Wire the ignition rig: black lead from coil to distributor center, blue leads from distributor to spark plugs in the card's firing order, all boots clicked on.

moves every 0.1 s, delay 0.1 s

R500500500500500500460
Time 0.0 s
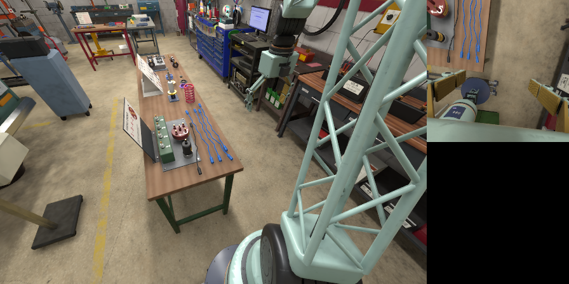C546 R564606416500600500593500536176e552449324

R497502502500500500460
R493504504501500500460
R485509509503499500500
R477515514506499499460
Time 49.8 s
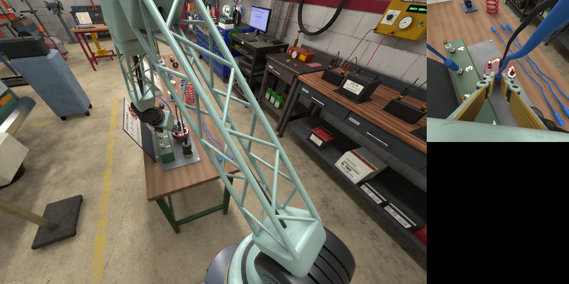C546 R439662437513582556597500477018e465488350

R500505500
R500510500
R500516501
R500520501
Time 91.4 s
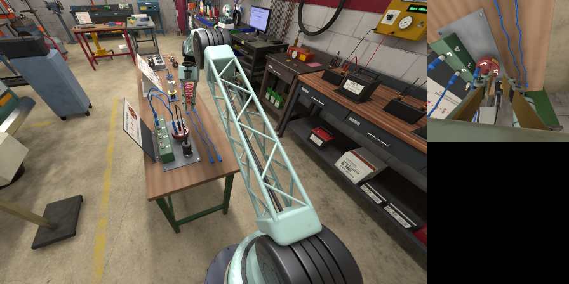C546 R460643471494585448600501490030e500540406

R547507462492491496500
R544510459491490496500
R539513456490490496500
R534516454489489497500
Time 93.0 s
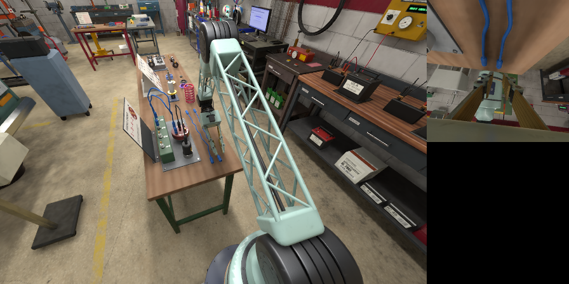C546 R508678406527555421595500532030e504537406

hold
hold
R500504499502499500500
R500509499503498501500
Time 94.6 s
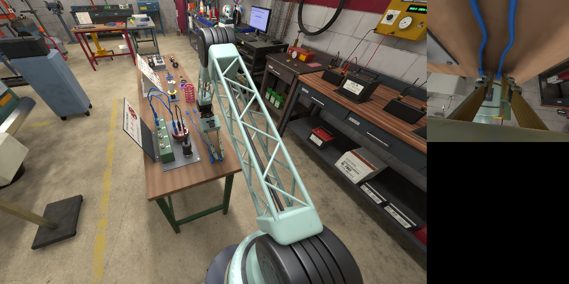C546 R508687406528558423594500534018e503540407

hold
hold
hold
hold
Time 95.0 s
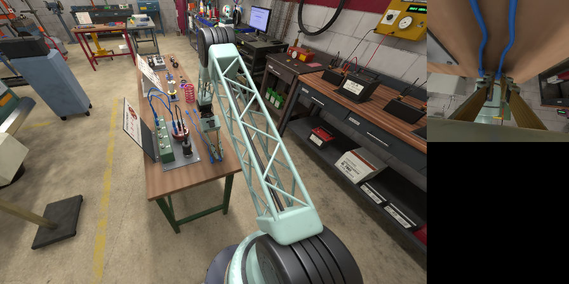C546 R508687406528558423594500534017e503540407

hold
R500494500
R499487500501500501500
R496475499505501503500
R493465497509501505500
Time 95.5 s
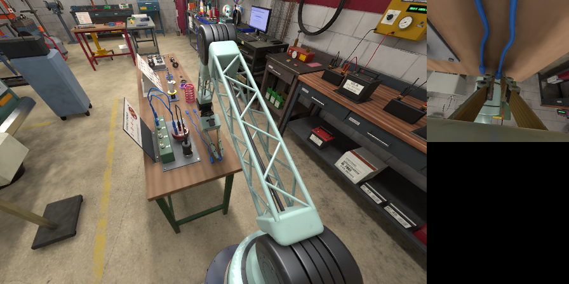C546 R508685406528558424594500534017e503538406

R491458496513502507500
R490458496514502508500
R489459496514502508500
R487460496514501507500
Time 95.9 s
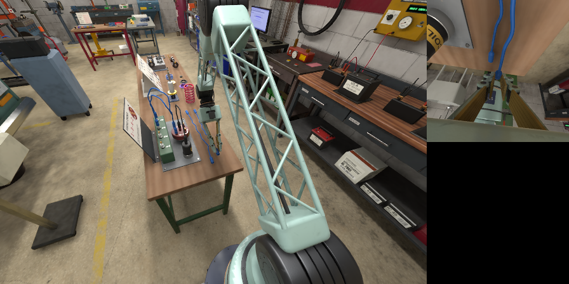C546 R505670404521572434594502533017e506513394

R486459495514501507500
R484460494514501508500
R482461493514500508500
R478462493515499508500
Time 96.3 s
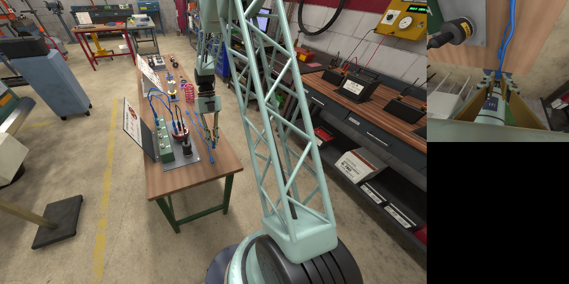C546 R498651402511587453594506533017e510487375

R473462492516498508500
R468463490517498509500
R462466489517497509500
R458469488517496509500
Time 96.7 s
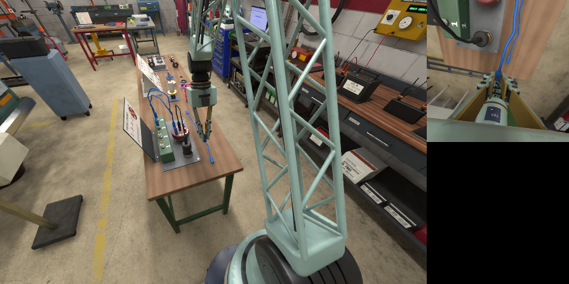C546 R487636398502597475592507538017e511467351

R454472487517495510500
R450476487517494511500
R447479489517494511500
R444485493516494511500
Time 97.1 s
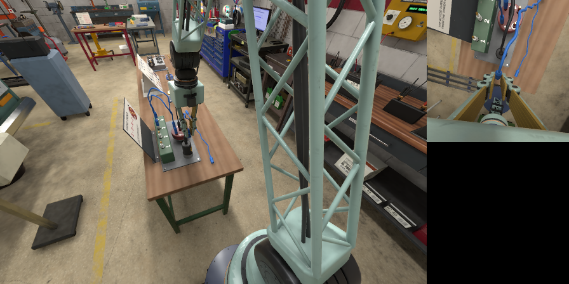C546 R467625393492600500588507547017e511454327

R442490500515494511500
R442498510515495511500
R446508521514497510500
R452517530513499509500
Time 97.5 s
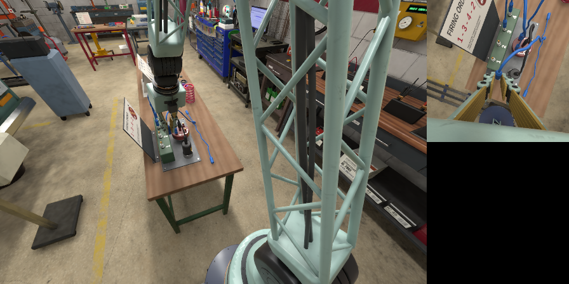C546 R444622394479596520584507554017e506450316

R460524538513501508500
R466528542513502506500
R470531543513503505500
R472532540513504504500
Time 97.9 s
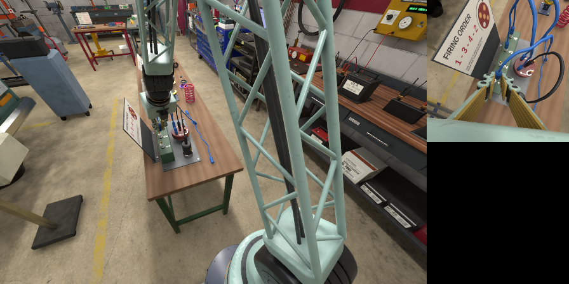C546 R429632409472589535584505554017e495458326

R477532535512504503500
R483528526510502502500
R490522516506501501500
R496514508504501500500
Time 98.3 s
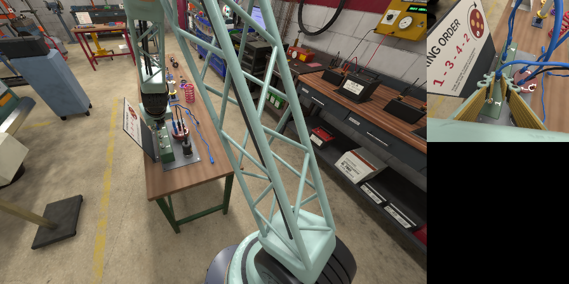C546 R421644422471583548586501552017e482469337

hold
R500503501
hold
hold
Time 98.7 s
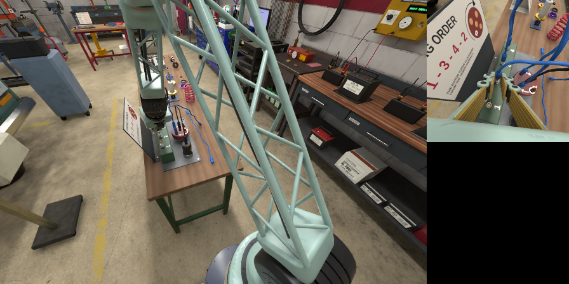C546 R420646423471582550586499551017e479472340

hold
hold
R500503501
R501505501500500501500
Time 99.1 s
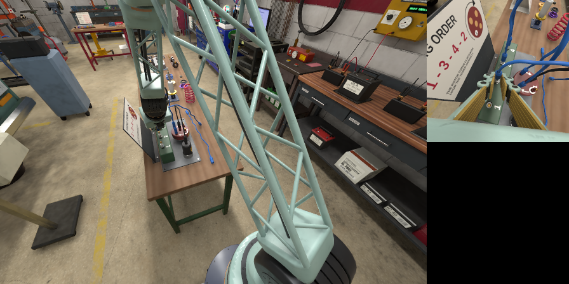C546 R420646423471582550586499551017e479472340

R501506501
R501506500501500502500
R500508500
R500511500
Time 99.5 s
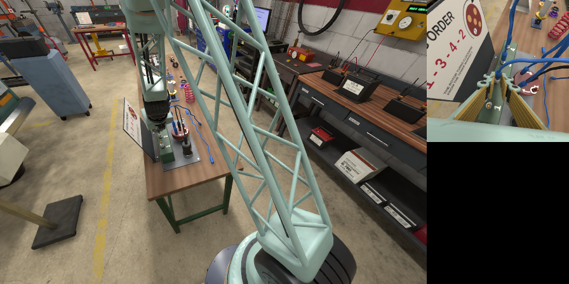C546 R420649424470581550586501551017e478474342

R500511500
R500512501
R500512501
R500513501
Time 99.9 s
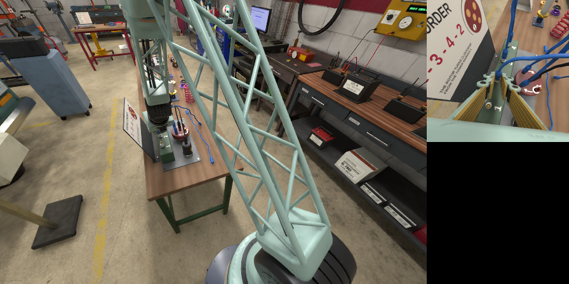C546 R420652423468581550586502551018e477476344

R499517501
R500500500500500500500
hold
hold
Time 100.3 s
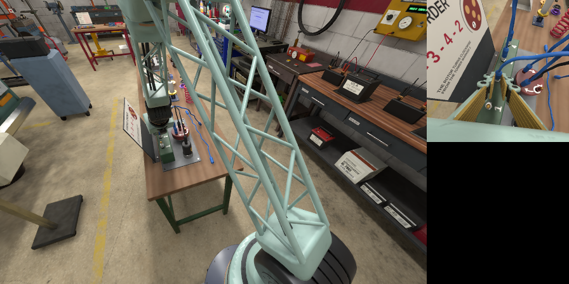C546 R420654423469581551586501551017e475477345

hold
hold
hold
hold
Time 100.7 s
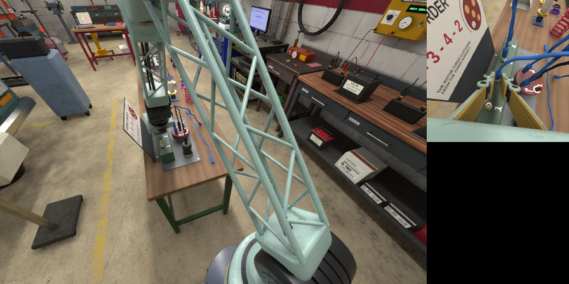C546 R420654423470581550586501551017e475477345

hold
R500498501499500499507
R500497500
R500497500501500501500
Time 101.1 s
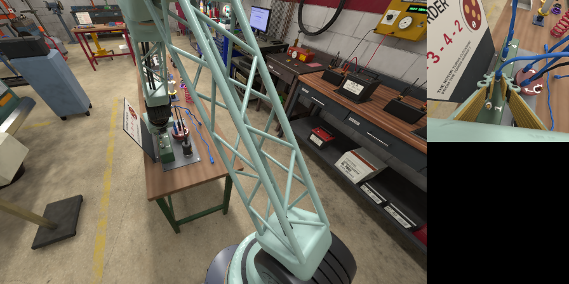C546 R420654423470581549586501551017e476477345

hold
hold
hold
hold
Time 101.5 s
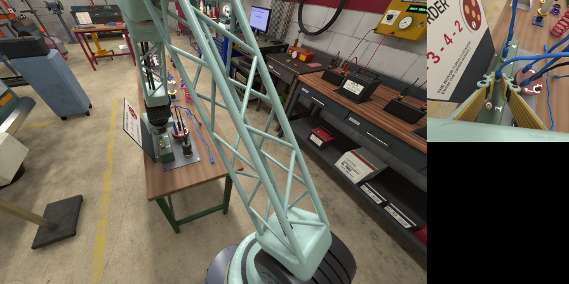C546 R420654423470581550586501551018e475477345

hold
hold
hold
R500503500501500501490
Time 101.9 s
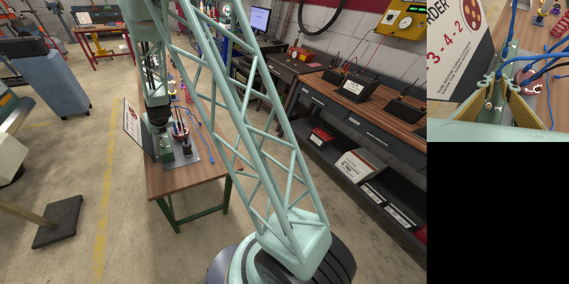C546 R420654423470581550586501551018e476477345

R500508500
R500512501
R500516501
R500519501
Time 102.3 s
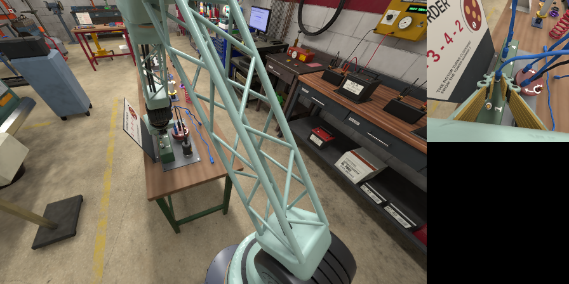C545 R420655424469579552586501550017e475478346

R500521501
R500516502
R500510501497500497507
R500506501
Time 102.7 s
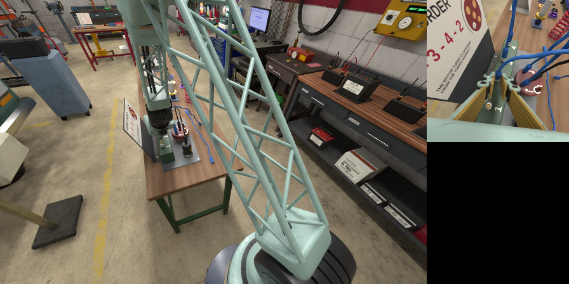C545 R420655424469579553586500550017e474478346

R500502500
R500502500499500500500
hold
R500502500
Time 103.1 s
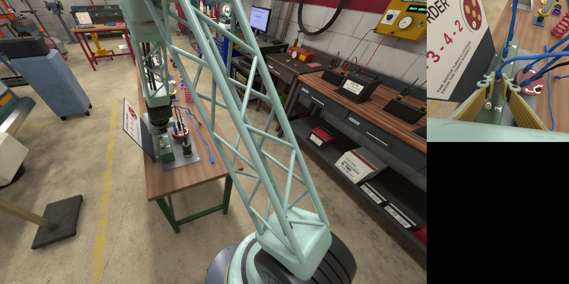C546 R420654424470581550586501551018e476477346

hold
hold
hold
hold
